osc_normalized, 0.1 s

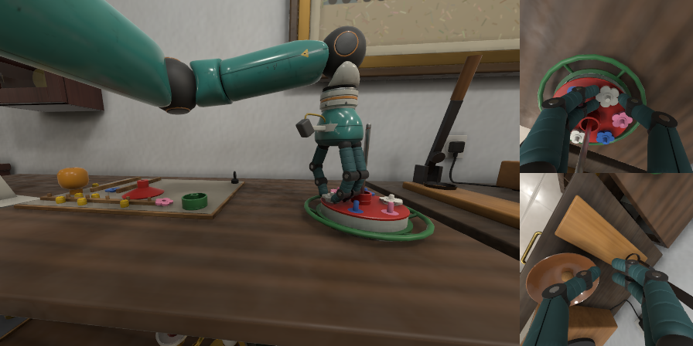R 694 -243 160, 25 31 -92, 37 85 39, 15, tips 0 -17 145, 12 16 147, -12 16 147. L 515 95 54, 2 -1 -100, 59 80 0, 26, tips 0 25 146, 12 -18 147, -12 -17 147. Base. Head 31 10. Camera 172 48 144, 84 51 -17, 52 -85 0

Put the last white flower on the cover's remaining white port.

[0.000, 0.000, 0.000, 0.000, 0.000, 0.000, 0.76, 0.000, 0.000, 0.000, 0.000, 0.000, 0.000, 0.000, 0.000, 0.000, 0.000, 0.000, -0.006, 0.000, 0.000, 0.000, 0.82, 0.000, 0.000, 0.000, 0.000, 0.000, 0.000, 0.000, 0.000, 0.000, 0.000, 0.000, 0.000, 0.000, 0.000]
